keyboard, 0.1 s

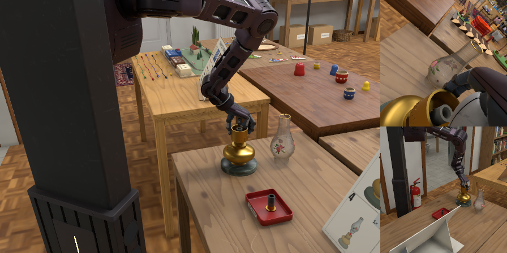R 145 539 1052, 0 100 0, 99 0 11, 51, tips 12 7 104, 20 71 105, 5 72 105, -8 35 47, -18 35 43. Base. Camera 684, -2 44 90, 100 5 0

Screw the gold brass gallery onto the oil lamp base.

> f2 s1 x15
